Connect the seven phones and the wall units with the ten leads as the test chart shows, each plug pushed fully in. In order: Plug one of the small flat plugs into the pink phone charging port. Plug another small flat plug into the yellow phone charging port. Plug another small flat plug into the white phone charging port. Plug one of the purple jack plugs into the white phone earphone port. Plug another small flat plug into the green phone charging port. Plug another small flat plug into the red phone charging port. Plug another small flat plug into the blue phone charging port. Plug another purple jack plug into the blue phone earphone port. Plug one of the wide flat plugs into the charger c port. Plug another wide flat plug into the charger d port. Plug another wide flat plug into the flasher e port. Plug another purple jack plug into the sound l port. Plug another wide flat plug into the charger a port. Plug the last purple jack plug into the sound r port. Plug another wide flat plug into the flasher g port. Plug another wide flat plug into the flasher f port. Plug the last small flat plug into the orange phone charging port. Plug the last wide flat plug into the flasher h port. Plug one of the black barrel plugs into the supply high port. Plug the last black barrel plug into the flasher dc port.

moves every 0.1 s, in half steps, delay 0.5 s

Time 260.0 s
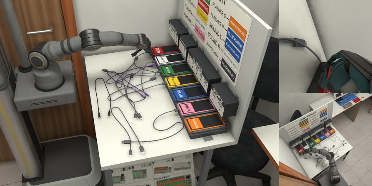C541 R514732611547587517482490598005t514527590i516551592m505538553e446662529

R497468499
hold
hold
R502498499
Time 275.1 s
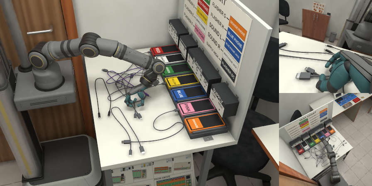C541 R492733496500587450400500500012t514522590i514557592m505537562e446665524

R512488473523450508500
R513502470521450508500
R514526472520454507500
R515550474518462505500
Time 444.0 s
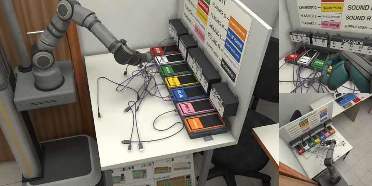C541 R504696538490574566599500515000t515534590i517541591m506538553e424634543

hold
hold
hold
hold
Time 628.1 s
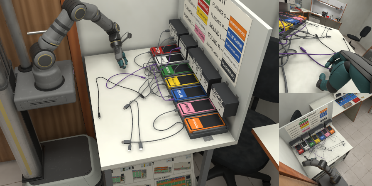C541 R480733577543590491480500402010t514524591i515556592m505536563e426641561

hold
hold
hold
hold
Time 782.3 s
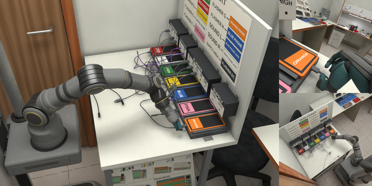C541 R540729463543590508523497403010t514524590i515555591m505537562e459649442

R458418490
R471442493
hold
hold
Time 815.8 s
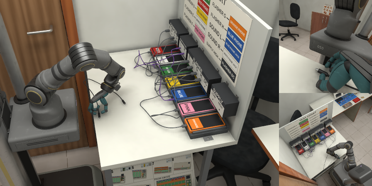C541 R451737489509586450402500481011t514523590i515556591m505537562e449644469

Rt500505500i500495500
hold
Ri500495500
R500500500i500495500
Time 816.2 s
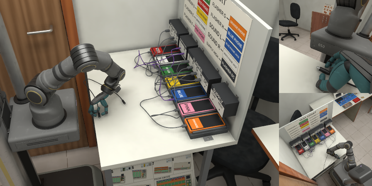C541 R451739488509586450402500481011t515523590i515556591m505537562e450645469

Rt499501500
Rt499502500i500495500
Rt499498500i500500501
Rt500501499i500498499
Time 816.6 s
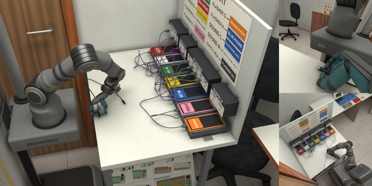C541 R451739488509586450402500481004t515527590i515551591m505537562e450645469

Rt500505498i501496497m500500497
Rt501507497i501494496
Rt501505498i501496498
Rt500503499i500497499m500500497
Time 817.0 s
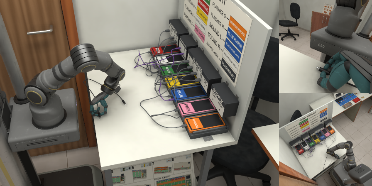C541 R451739489509586450402500481002t515528590i515547592m505537562e450645469

R499494498i500498500
R499488498m500500497
R500478500m500500497
R502470499i501496498
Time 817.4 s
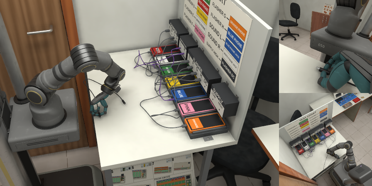C541 R451739489509586450402500481000t515529590i516546591m505537560e450645469

R502462499
R501458497
R500468500
hold
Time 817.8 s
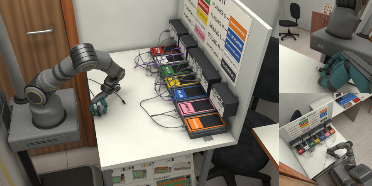C541 R451738489509586450402500481000t515529590i515547592m505537556e449644469

hold
hold
R517488495497490499500
R535474489497482499500e496496500
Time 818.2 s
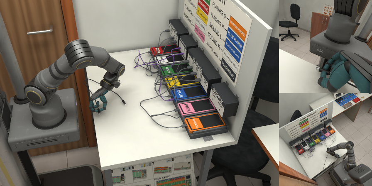C541 R451732488510586450402500481000t515529590i516546591m505537555e446641468

R556460484497472497500e491492499
R572456480495466498500
R581456476495462498500t501504499
R587458474495460498500t501505498i500496498
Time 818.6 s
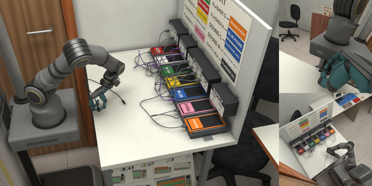C541 R451730489509586450402500481000t515529590i516546591m505537555e445640468

R590462472497462497500t502506498i501495498m500501499
R592466471496462495500i501494497
R592470471496464495500t501507497m500501499
R594472471496464495500t501508496i501493496m500500499
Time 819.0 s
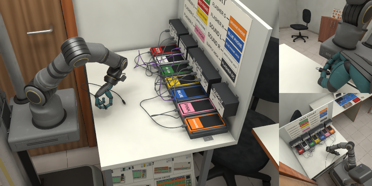C541 R463723485520585451407500462000t515529590i516546591m505537555e443638468

R593476469496464495500e504506489
R595480468496464495500
R595482468496464495500
R596484470498464494500
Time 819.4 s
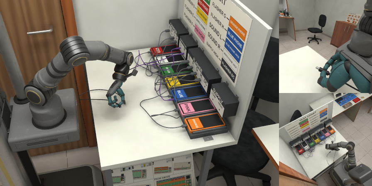C541 R477718481531583454417501445000t515529590i516546591m505538554e442638468

R596486470498464494500
R598488469498464494500
R598490469498464494500
R598490469498464494500
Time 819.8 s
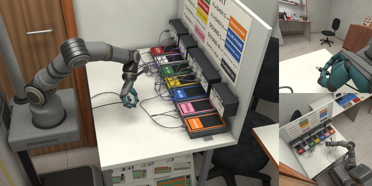C541 R494713476542582460430501428000t515529590i516546591m505538553e443639467

R598492471498464494500
R599494473499462494500
R599496473499462494500
R599498473499460494500e515524478
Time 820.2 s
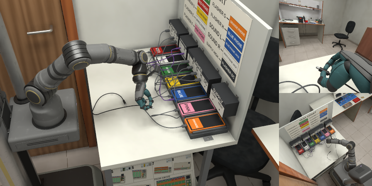C541 R513711470552580470449501414000t515529590i516546591m505538553e445641465

R599498473499460494500e516528476
R600498474501458493500
R600500479501456493500
R601500481501456493500
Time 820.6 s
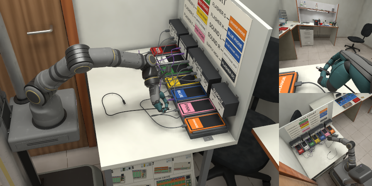C541 R530709466560578481468501405000t515529590i516546591m505538553e447644463

R603502486501462493500
R601500492502472495500
R587502500500482496500
R564502503
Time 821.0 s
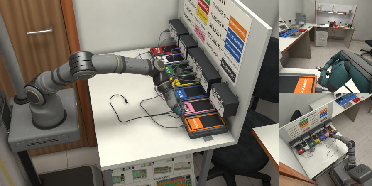C541 R548709462565576496492502400000t515529590i516546591m505538553e450649459

R538502503
hold
Rt501507497i501494497
Rt501504498i501496498
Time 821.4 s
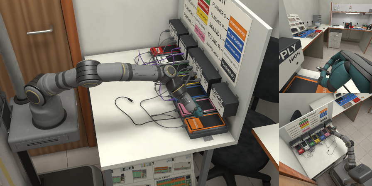C541 R563709460566575508509503400000t515529590i516546591m505538553e454655459

Rt501503499i501497499
Rm500500501
hold
Ri500496498
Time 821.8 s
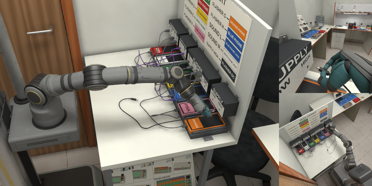C541 R570709461566574510512502401000t515529590i516546591m505538553e459662462

R498500501
hold
hold
hold
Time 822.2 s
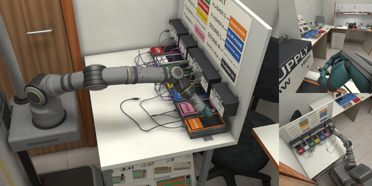C541 R570709461567574510512502401001t516529590i516546592m505538553e459662462

hold
hold
hold
R508498503498496505500
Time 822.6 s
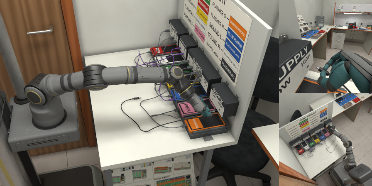C541 R569709461567574510512502401001t516529591i516546592m505538554e459662462

R517498504498492510500
R525498507497488514500
R525500507497488514500
R517498504
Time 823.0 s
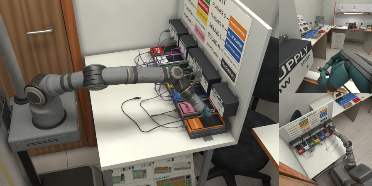C541 R569709461567574510512502401001t516529591i516546592m505538554e459662462

R507500501497496503500t500504498m500500501
hold
hold
hold
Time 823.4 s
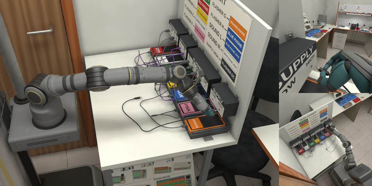C541 R572709462561578512517502401001t516529591i516546592m505538554e460665464

hold
R500498500
hold
hold
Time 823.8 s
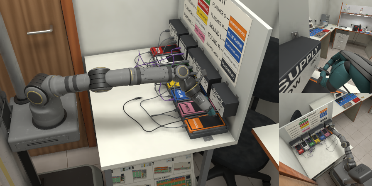C541 R574709462559580512519501402000t516529590i516546592m505538555e462669467

hold
hold
hold
hold
hold
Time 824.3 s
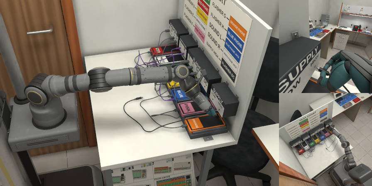C541 R574709462559580512519501402000t516529590i516546592m505538555e462669467

hold
hold
hold
hold
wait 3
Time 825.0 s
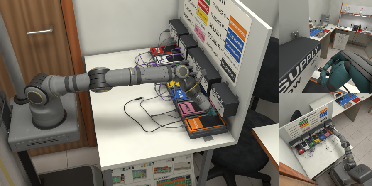C541 R574709462559580512519501402000t516529590i516546592m505538555e462669467

hold
hold
hold
hold
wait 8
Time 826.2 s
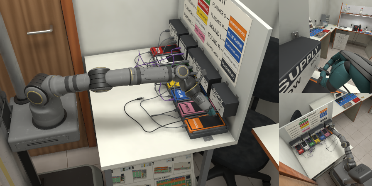C541 R574709462559580512519501402000t516529590i516546592m505538555e462669467

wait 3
R502498499498500501500t500505498i501495497
R504498500t500506498m500500499
hold
R505500502
R505498502
R505496502
R504494500
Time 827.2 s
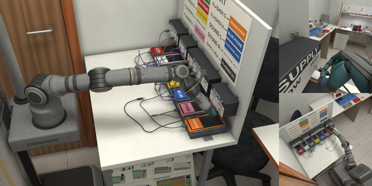C541 R574709462559580512519500402000t515529590i516546592m505538555e462670467

R504492500t501506497i501494497m500500499
R504492500t501507496i501493496
Rt502509496i502492496
Rt502510495i502491494
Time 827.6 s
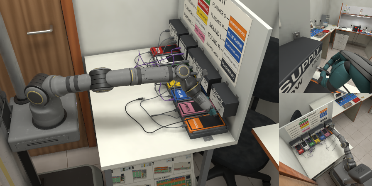C541 R575709462559580512519500402000t515529591i516546592m506538554e463671469

Rt502511495i502489494
Rt503512494i501488493
hold
hold
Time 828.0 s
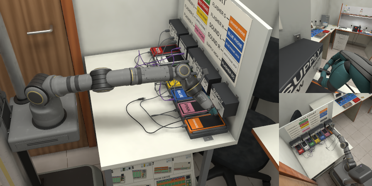C541 R575708462559580511519500402000t514529590i516546592m506538553e463672470

hold
hold
R501498502t504517490i504485489
R500498504t504518489i504484488
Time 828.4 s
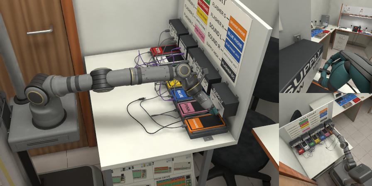C541 R575708462559580511519500402000t514529591i516546592m506538553e463672470

R502500506502500499500i504483487
R505500507503500497500t504519489
R508500508502498495500
R508500508501498493500
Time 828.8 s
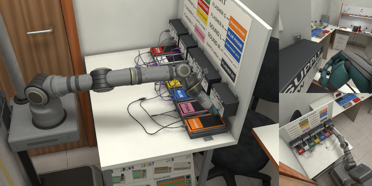C541 R575708462559580511519500402000t514529591i515546592m506538553e463672470

R509500507i504482487
R509500507501500493500
R512500508
R512500508502498495500
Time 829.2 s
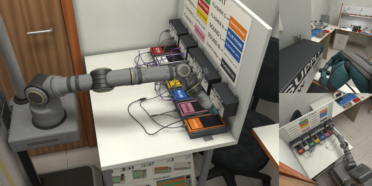C541 R575708463559580512519501402000t514530591i515546592m506538553e463672470

hold
R508500508501498497500
hold
hold
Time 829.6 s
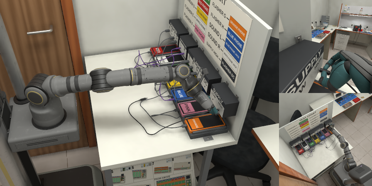C541 R576708463562578512519501402000t513530590i515547592m506538553e463672470

hold
hold
hold
R503500503t504513493i503486491
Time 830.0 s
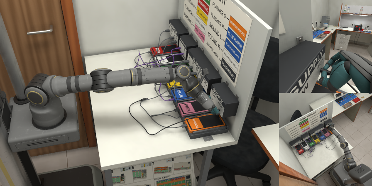C541 R577708463563576513519501402000t513530590i515547593m506538553e463672470

R502498499t501504498i501495498
R502498499500500500500t500499500i500501500
R500498500t500499500
R494500501t500498500i499502500
R484500498t500497500i499503500
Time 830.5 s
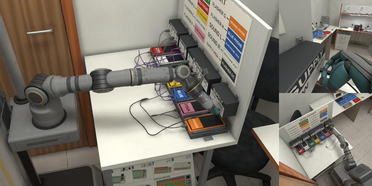C541 R577708463564576513519501402000t513530590i515547593m506538553e463672470

R473500494t500494500i499508499m500500502
R466500493t501495500i499508499m500500505
R473500494t501498500i499504499m500498506
Rm500499506
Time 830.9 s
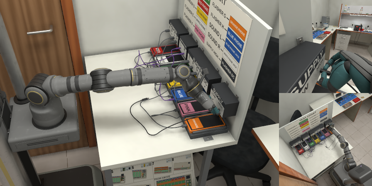C541 R578708463564576513519501402001t513529590i515548593m506538553e463672470

Rt501500500i500499500m500500505
hold
hold
hold
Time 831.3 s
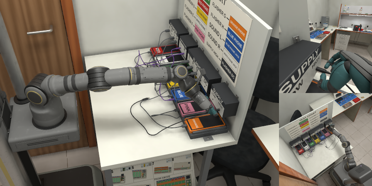C541 R574708463564576513519501402010t513524590i514555592m506537555e461666465

hold
hold
hold
hold
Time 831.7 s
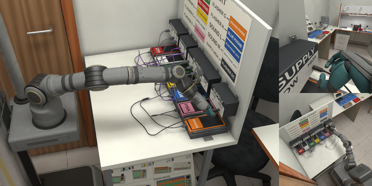C541 R572708462564576513519501402010t514524590i514556592m506537562e459664463

hold
hold
hold
hold
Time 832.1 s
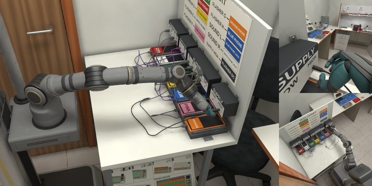C541 R572708462564576513519501402010t514524590i514555592m506537562e459664463

hold
hold
hold
hold
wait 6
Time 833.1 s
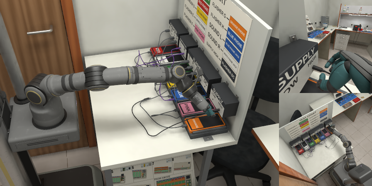C541 R572708462564576513519501402010t514524590i514555592m506537562e459664463

hold
hold
hold
hold
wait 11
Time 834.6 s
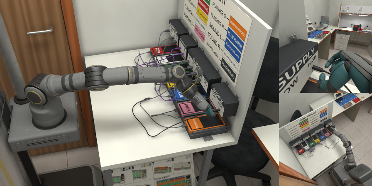C541 R572708462564576513519501402010t514524590i514555592m506537562e459664463

hold
hold
hold
hold
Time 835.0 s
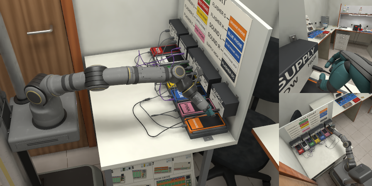C541 R572708462564576513519501402010t514524590i514555592m506537562e459664463

hold
hold
hold
hold
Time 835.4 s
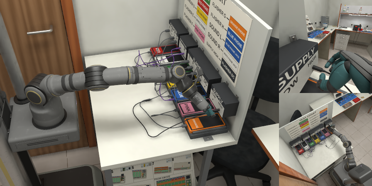C541 R572708462564576513519501402010t514524590i514555592m506537562e459664463

hold
hold
hold
hold
